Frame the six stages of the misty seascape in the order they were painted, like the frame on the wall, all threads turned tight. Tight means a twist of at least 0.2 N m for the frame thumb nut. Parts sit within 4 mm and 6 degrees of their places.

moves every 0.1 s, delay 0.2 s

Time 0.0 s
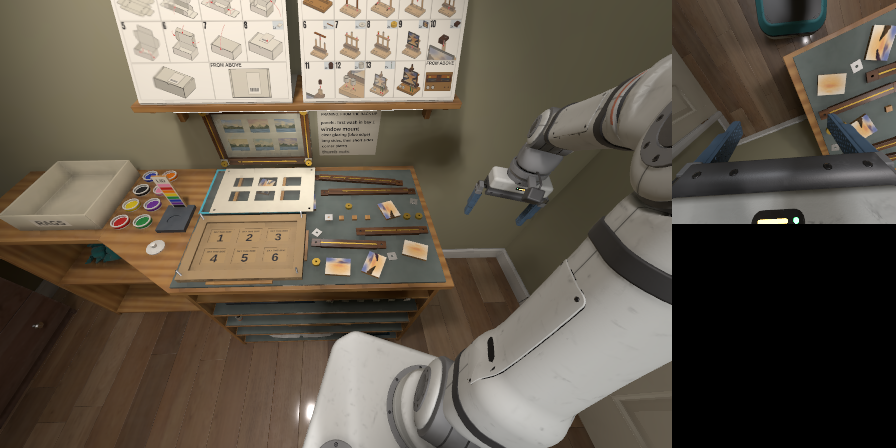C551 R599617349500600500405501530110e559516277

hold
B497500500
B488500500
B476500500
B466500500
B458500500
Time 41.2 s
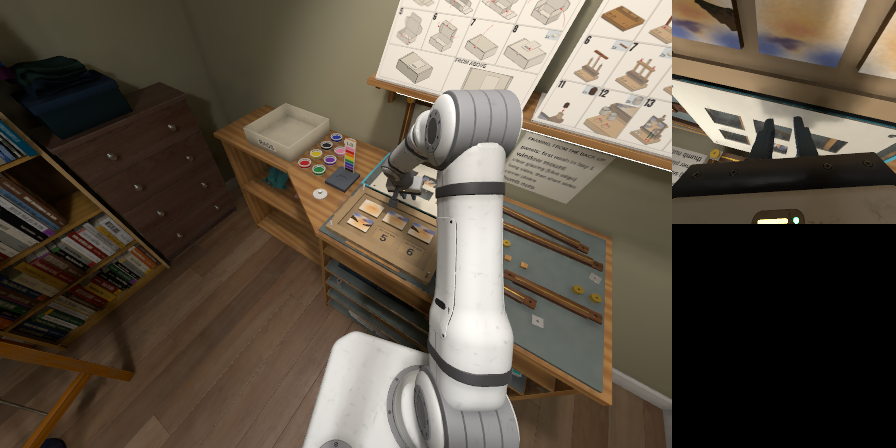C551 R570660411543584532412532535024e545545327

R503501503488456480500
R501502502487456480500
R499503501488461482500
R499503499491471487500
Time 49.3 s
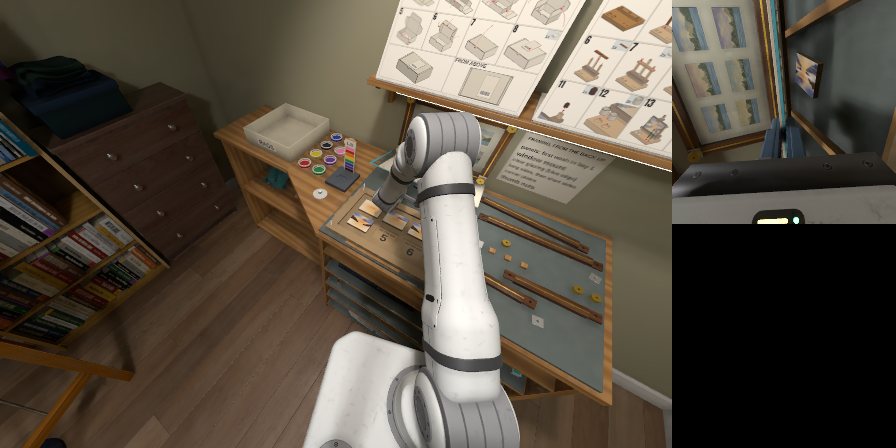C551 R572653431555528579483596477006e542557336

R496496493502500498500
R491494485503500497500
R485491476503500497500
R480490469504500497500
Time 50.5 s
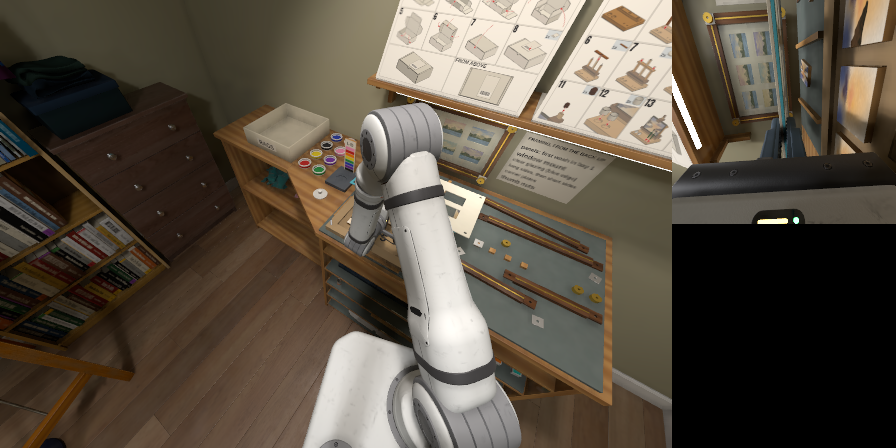C551 R549647394557509581494600494006e523551328

R475503458506500496500
R480509467504499496500
R484515475503499496500
R487518480
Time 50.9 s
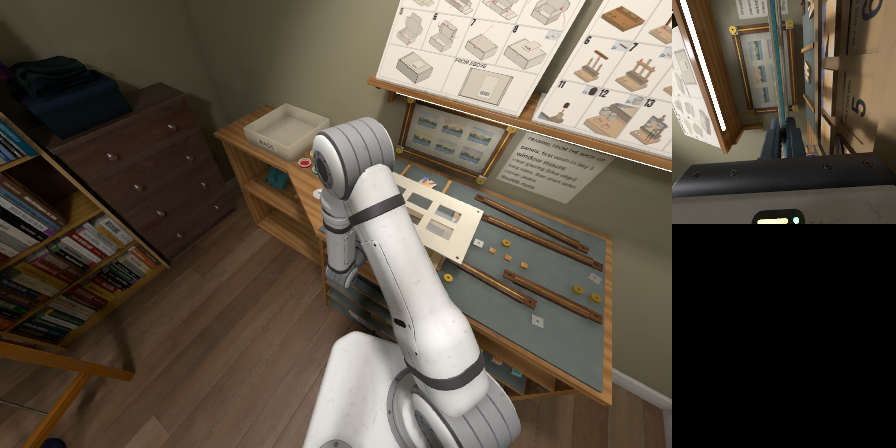C551 R537648374558500582498600501006e507554324

R490518485502500498500
R493514489
R497507494
hold
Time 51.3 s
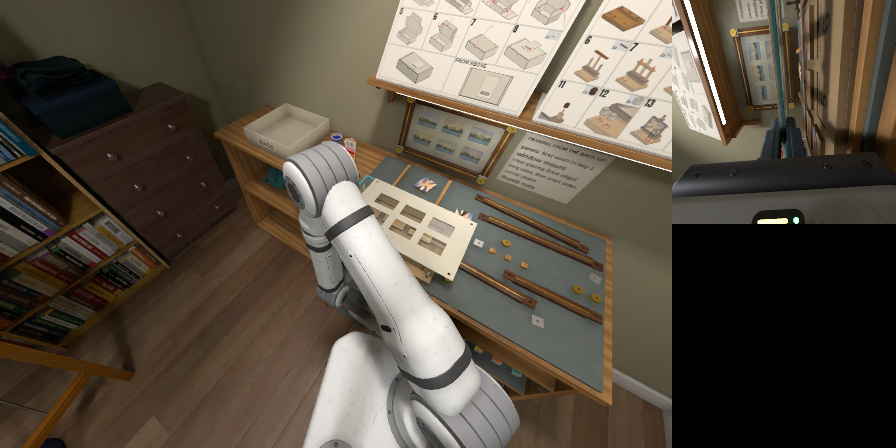C551 R532656366557498582500600503006e495564324

hold
hold
hold
hold
hold
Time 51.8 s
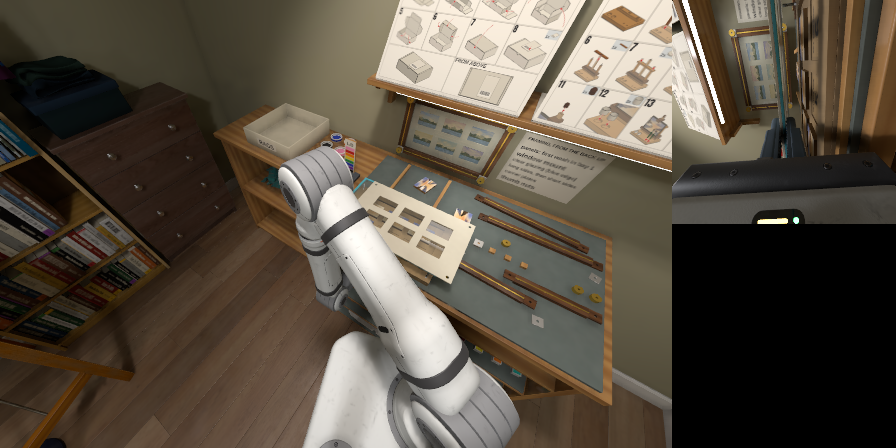C551 R531657365557498582500600503006e493566323

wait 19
R499501500502500498500
R498503499502500497500
R498504499
R499503499502500498514
R500501499502500498500
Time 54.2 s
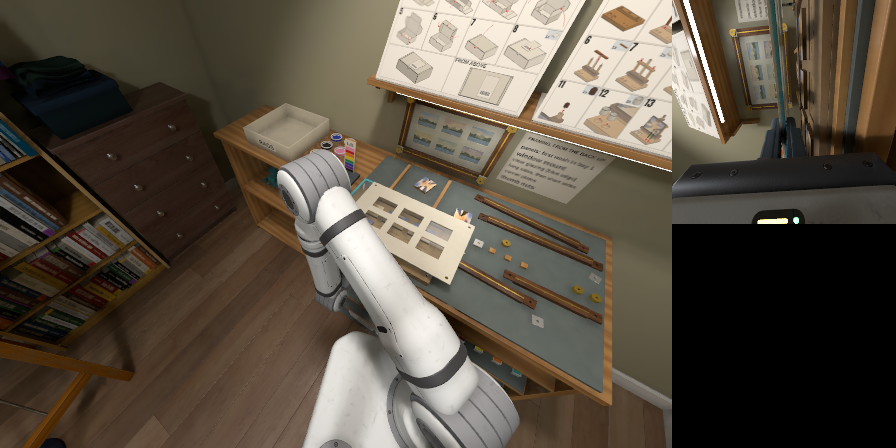C551 R531658365557497582501600503006e492568324

hold
R500500500
hold
hold
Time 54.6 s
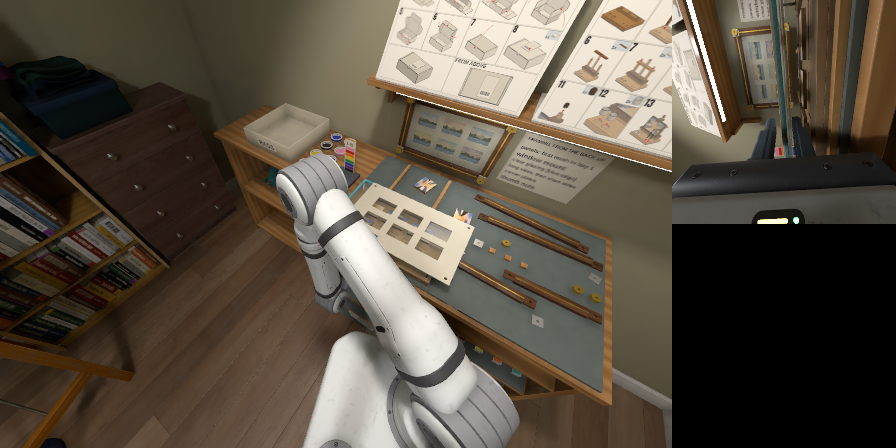C551 R531659365557495582503600505020e491570325

hold
R499500498495503504504
R497501495489506509500
R495499492485509513500
R495498490483511515500
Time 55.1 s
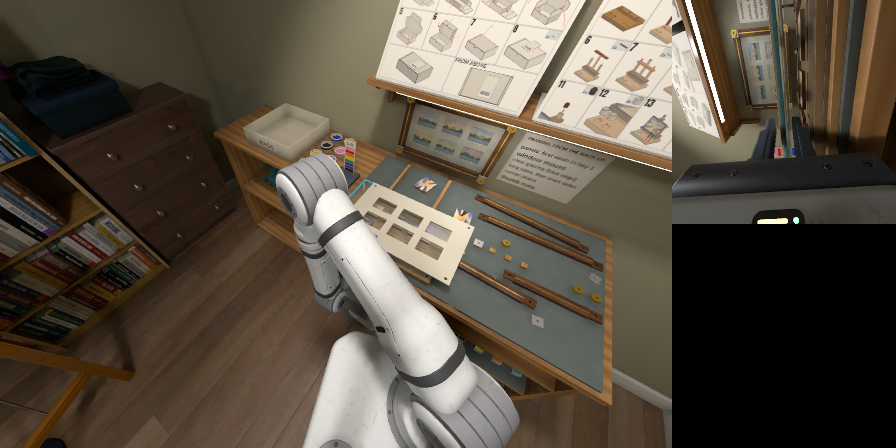C551 R531659364559498581501600502020e491568323

R493495488483511517500
R492492488483512517500
R495488493483510518500
R500485500484508519500
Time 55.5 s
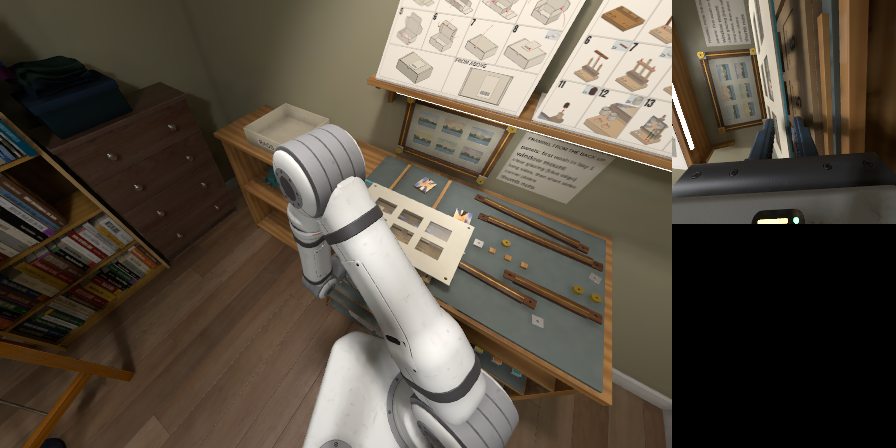C551 R528658360567530568478595480024e496549312

R505481504484508520500
R508478507485509520540
R518473515488514517540
R529469521491519512540
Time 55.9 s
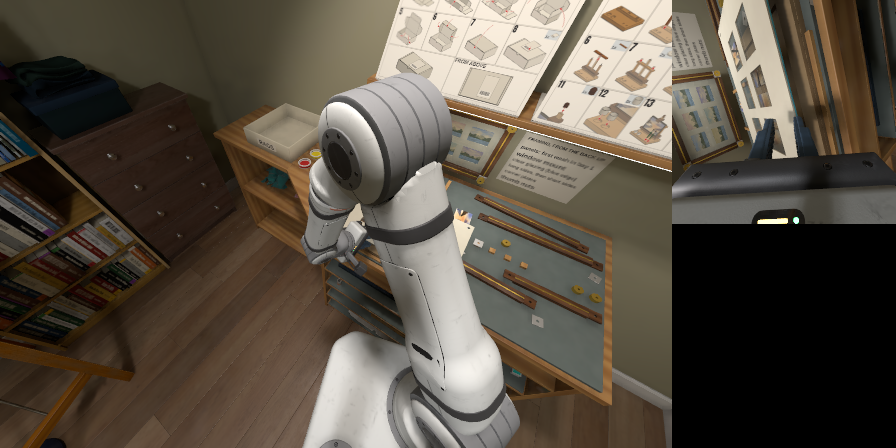C551 R528652359562563547449578463024e514530300

R538470525493522510539
R544472525494523509500
R548478525495524509500
R550486525496524511500
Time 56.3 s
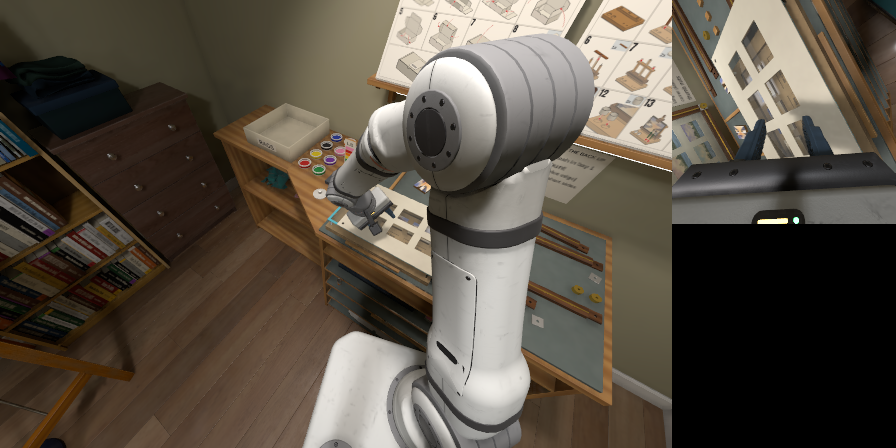C551 R540639367555581521425559470050e530524296

R552497525497523512500
R553505523499522512500
R552515521501520512500
R551522519502519512500
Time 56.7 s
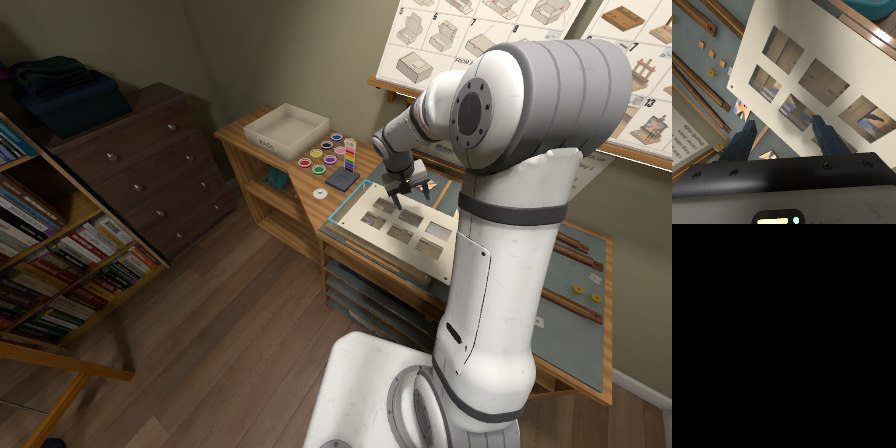C551 R562633378543590497410543497071e543527304

R550527517503517511500
R550530515504515511500
R549533513506514510500
R549534512506513509500
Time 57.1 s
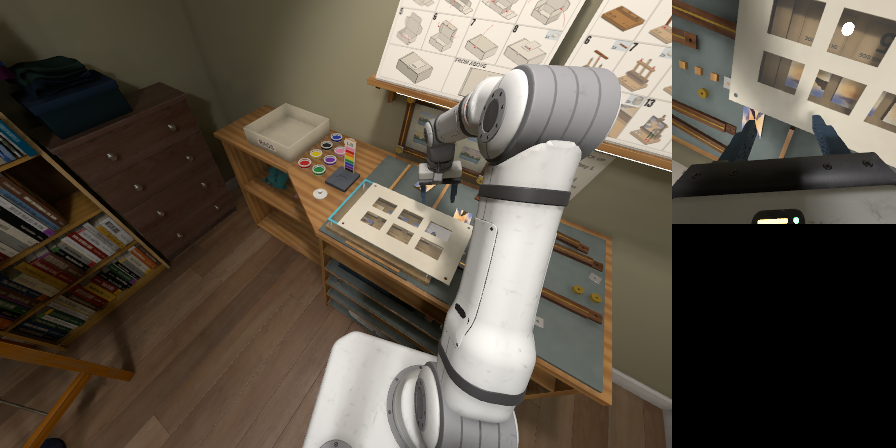C551 R585642386523597489406525525071e557535316

R547533510506512508500
R543530508507511508500
R532522505506508505500
R520514503504504503500
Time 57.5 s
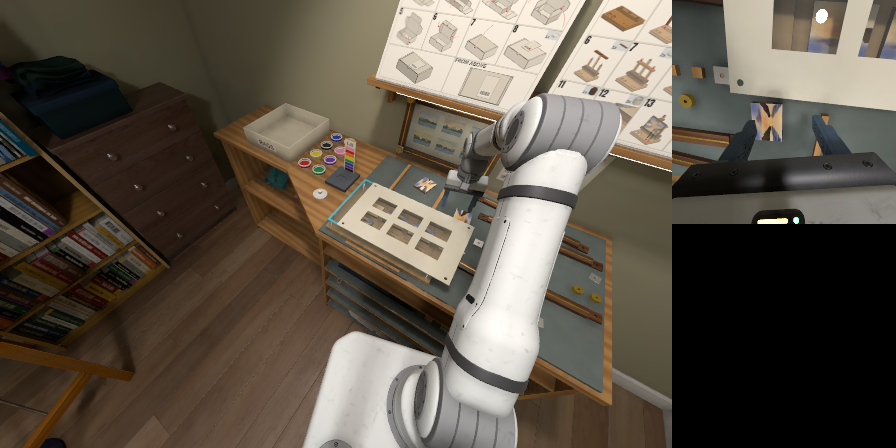C551 R606656392507600494411509545071e574547323

R508506501
R502501500500501500500
hold
R499500500
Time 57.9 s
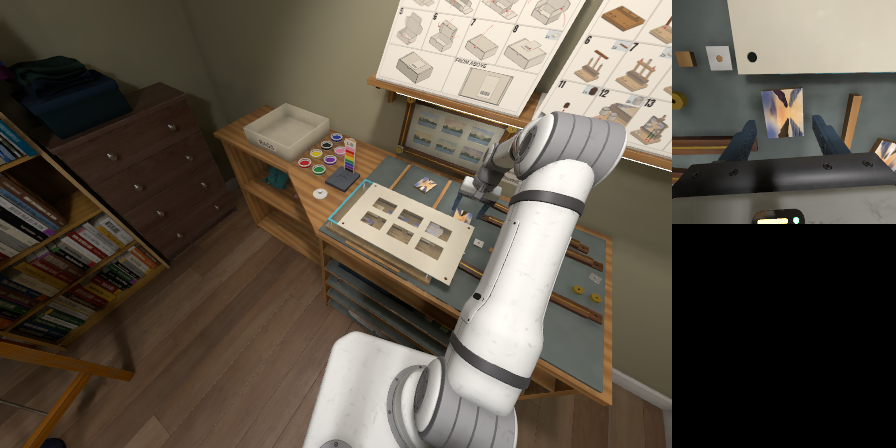C551 R616664393500600500414500552071e582553325

R500501500
R500505500
R500509500
R500513500
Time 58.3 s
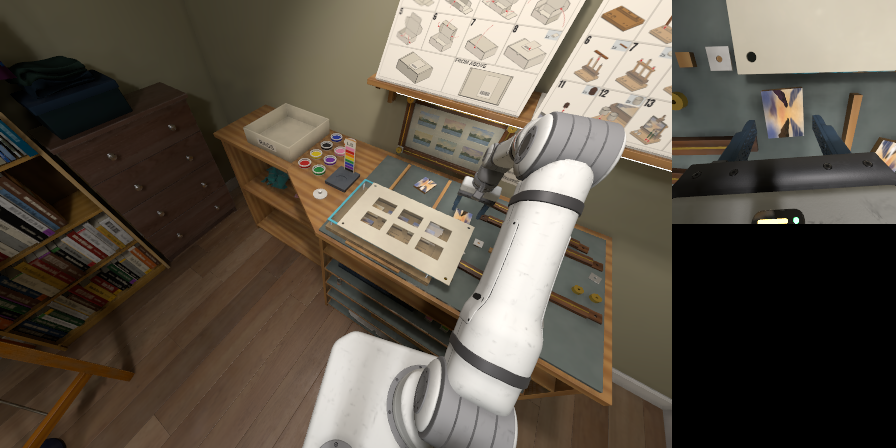C551 R616664393500600499415501552071e582553325

R500514499
R499513499
R500510500
R500505500
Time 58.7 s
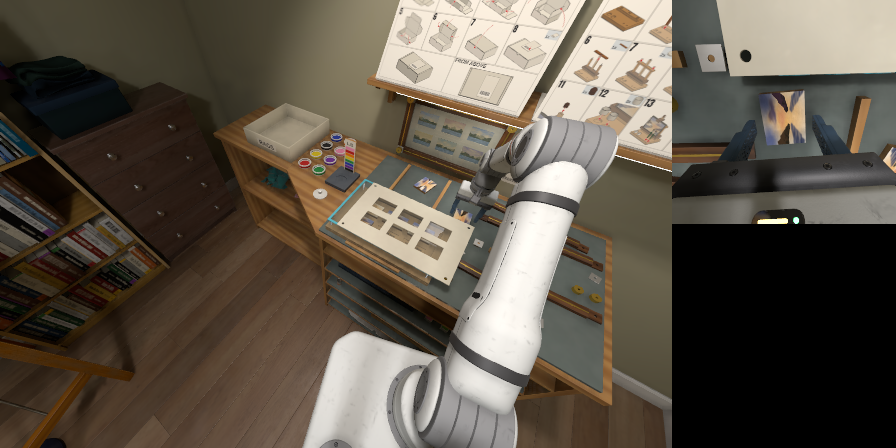C551 R616669393500600499415501552071e583555327

hold
hold
R500499500500500500477
hold
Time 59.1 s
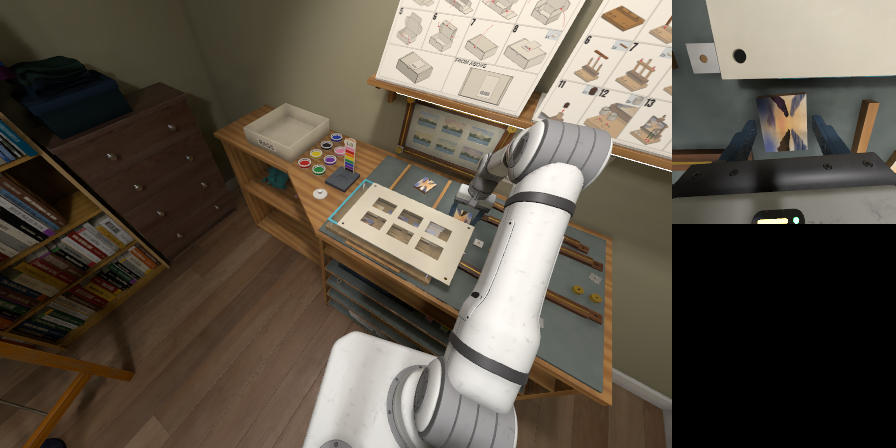C551 R616672393501600499415501552071e583557328

hold
hold
hold
hold
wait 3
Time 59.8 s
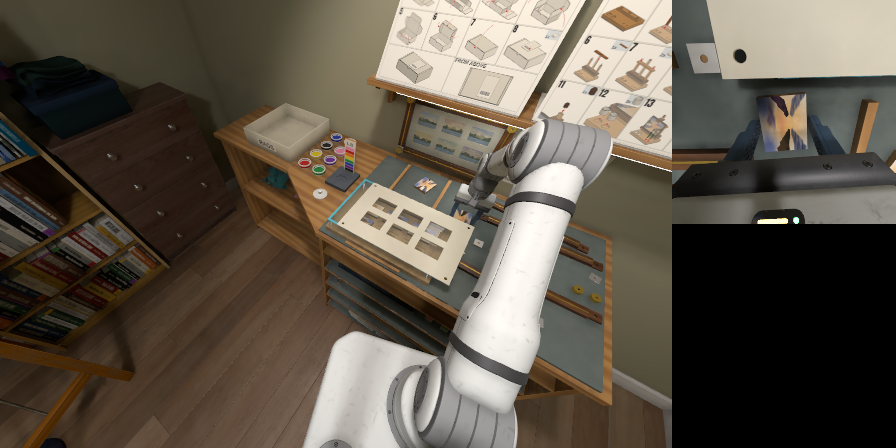C551 R616672393500600499415501552058e583557328

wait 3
R500492499
R504484497
R518482486
R533486474
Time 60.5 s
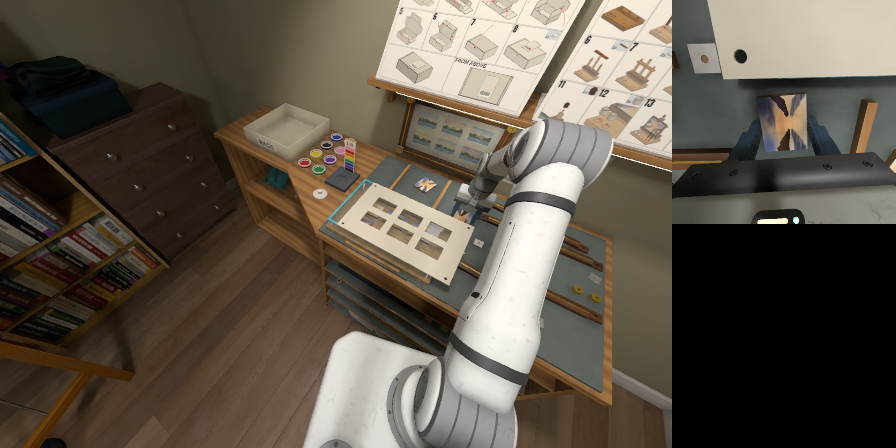C551 R616670393500600499415501552057e583556327

R542489465500501500500
R540492458
R523494450500502500500
R503495445
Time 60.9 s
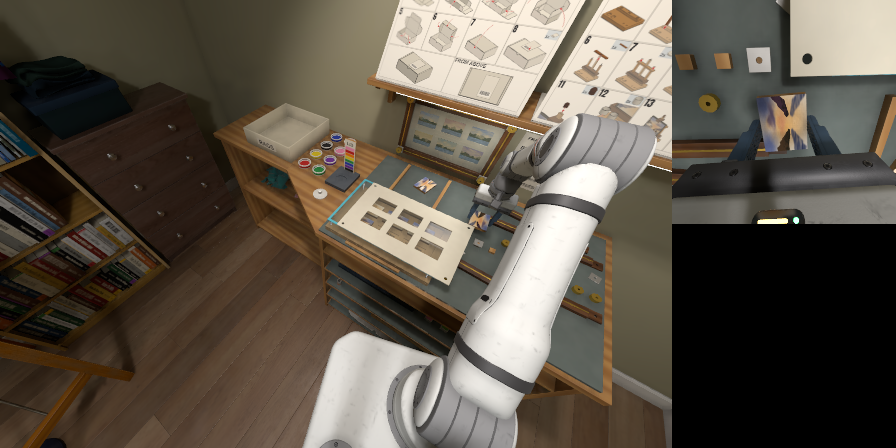C551 R628664383500600500415500553057e588551320

R484495445500501500500
R471497448499501500500
R466498449499502500500
R465497450
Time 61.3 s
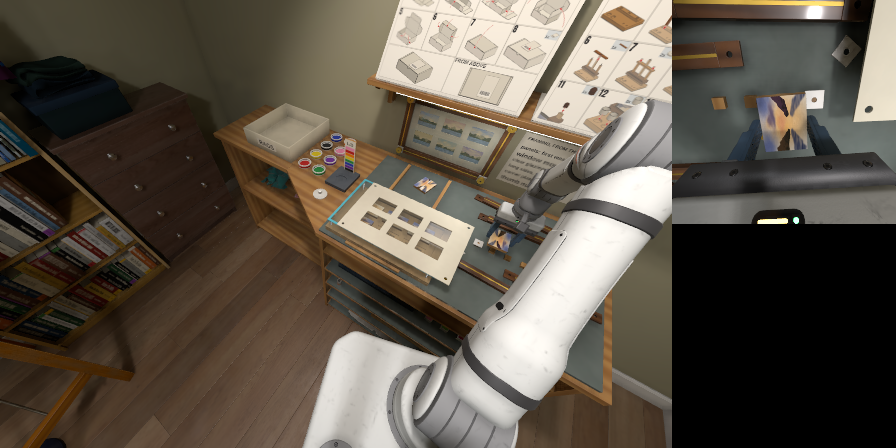C551 R631662360500600500416500554057e589540307

R464497450500501500500
R464498450499502500500
R466499452
R470501457
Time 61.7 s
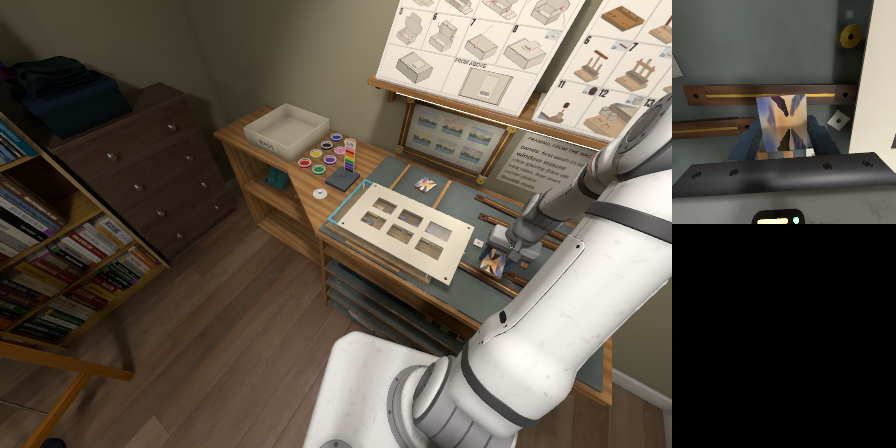C551 R616661338501600500417500556057e580528295

R481507472
R492512488
R498510498
hold
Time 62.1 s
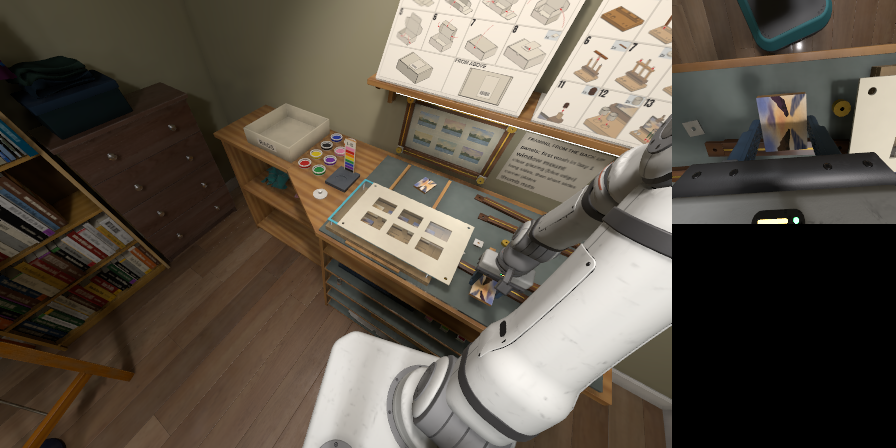C551 R604662321501600500418501557057e575523287

hold
hold
R501504500
R500509500
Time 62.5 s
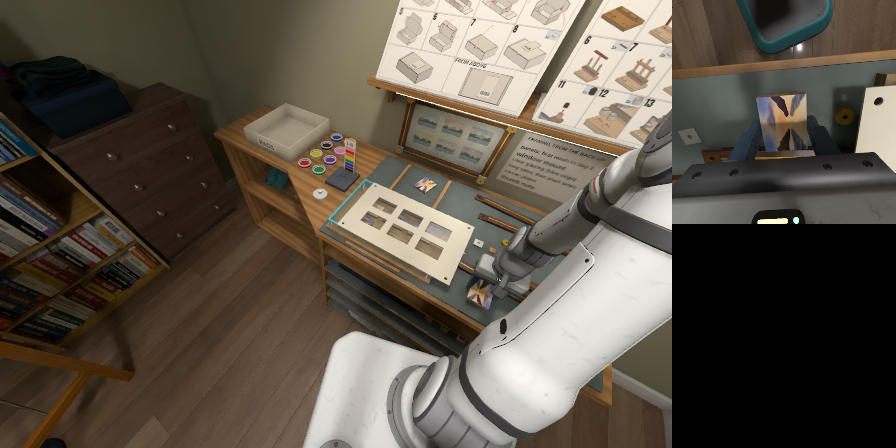C551 R603665320500600499418501557057e576524288

R500511500500500501500
R500510500
R500510500
R500510500
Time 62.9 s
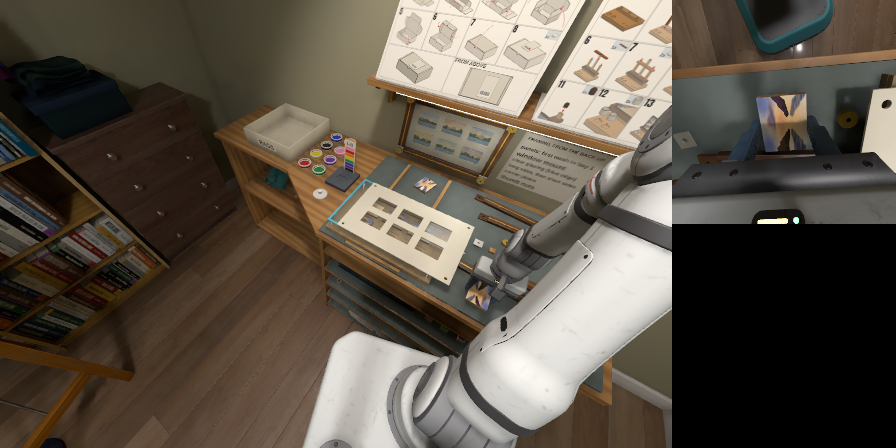C551 R603668320500600499418500557057e578525290

R500507500
hold
hold
R500500500500500500510
